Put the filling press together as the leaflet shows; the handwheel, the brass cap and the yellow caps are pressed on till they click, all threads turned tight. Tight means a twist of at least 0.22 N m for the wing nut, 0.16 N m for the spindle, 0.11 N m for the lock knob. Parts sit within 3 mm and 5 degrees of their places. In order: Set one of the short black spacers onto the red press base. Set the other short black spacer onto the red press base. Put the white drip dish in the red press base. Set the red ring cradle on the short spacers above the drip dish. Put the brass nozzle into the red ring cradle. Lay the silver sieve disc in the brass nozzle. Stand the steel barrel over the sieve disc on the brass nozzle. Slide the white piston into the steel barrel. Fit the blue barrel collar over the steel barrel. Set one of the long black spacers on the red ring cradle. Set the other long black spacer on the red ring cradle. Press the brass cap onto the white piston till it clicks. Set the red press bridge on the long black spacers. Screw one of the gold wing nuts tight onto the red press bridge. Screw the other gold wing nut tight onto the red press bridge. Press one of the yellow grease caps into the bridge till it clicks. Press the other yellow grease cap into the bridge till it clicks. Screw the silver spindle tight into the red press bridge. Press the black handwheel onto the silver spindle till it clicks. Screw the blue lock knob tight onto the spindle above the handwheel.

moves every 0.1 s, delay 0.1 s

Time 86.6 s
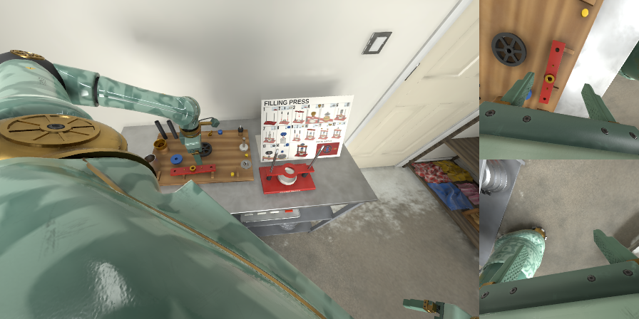C555 R631666222500600500576500435110e606574166 L448634355500600500522500402080e392542327 E540555

L452501527500488500500
L453501527500488500500
L454501527500489500500
L454501527501489500500e495500495
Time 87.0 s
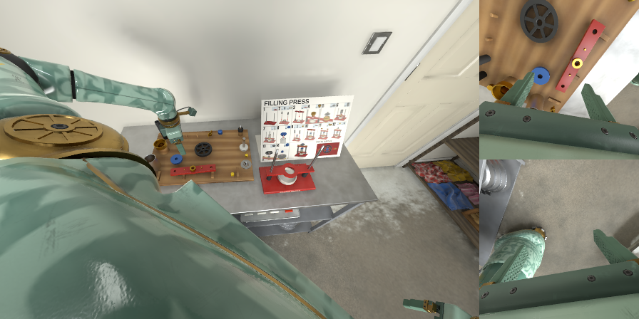C555 R632666222500600500576500435110e606574166 L430635366500600500537500407080e389538323 E540555

L453502527501489500500e497503498
L454502527500489501500
L454502527500489501500
L456505526501489500500
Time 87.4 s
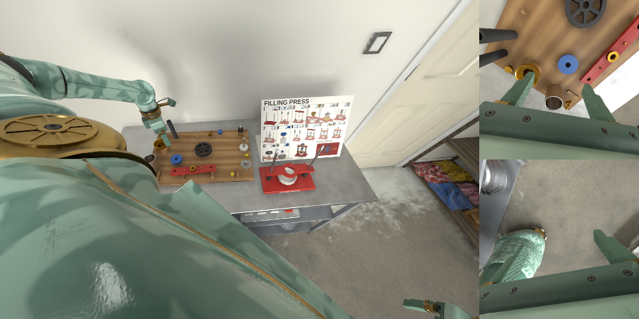C555 R632666222500600500576500435110e606574166 L410636378500600500552500415080e389539323 E540555

L464517521501488500500
L475529514500488501500
L487530508500491501500
L497524503
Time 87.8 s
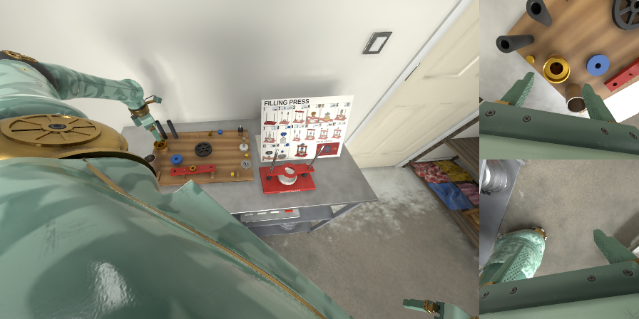C555 R631666222500600499576500435110e606574166 L395646387500600499567500426080e395546330 E540555

L501513499501499501500
hold
L500500499
hold
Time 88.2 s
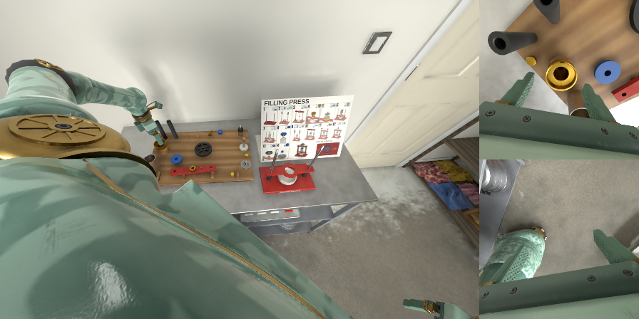C555 R631666222500600500576500435110e606574166 L395649387499600500568501426080e396547331 E540555

L501502500
L502508499500500499500
L502515498
L501519498
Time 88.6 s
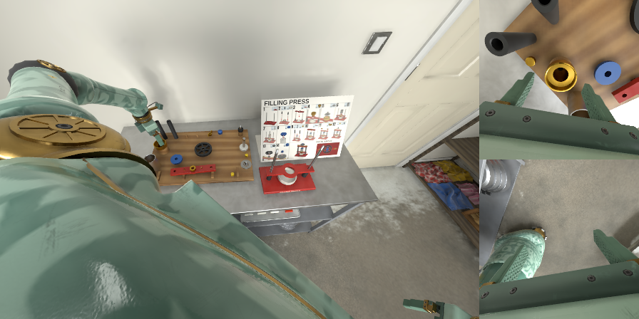C555 R631666222500600500576500435110e606574166 L396653386500600500568500426080e398550332 E540555

L501519499499500499500
L500515500
L500511500
L500506500
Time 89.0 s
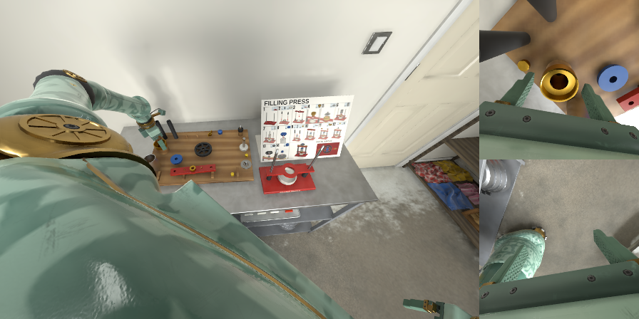C555 R631666222500600500576500435110e606574166 L396660386501600499568499426080e402555334 E540555

hold
hold
L500499500501500500467
hold
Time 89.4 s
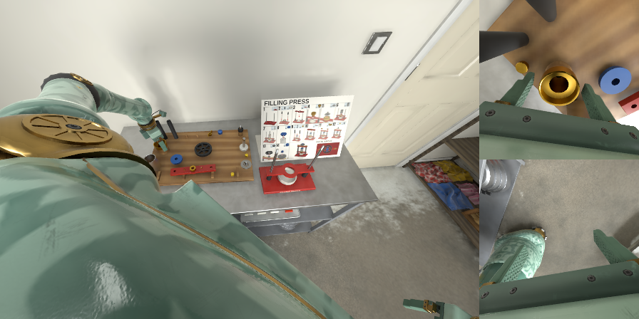C555 R631666222500600499576500435110e606574166 L396660386501600500568499426063e402555334 E540555

hold
hold
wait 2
L500490499
L500479499
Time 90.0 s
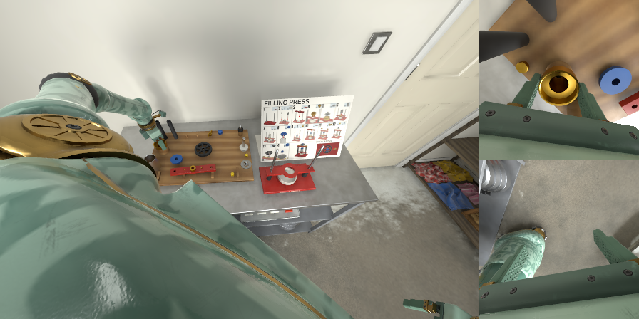C555 R631666222500600499576500435110e606574166 L396660386501600500568499426060e401554334 E540555

L499472500
L501470499
L507467499
L515465500
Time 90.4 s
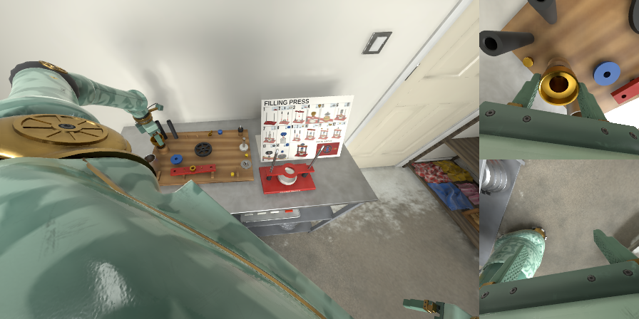C555 R632666222500600499576500435110e606574166 L397648386501600500568500426060e394545329 E540555

L530471500499500500500
L544479500
L552487501
L554493502500499500500
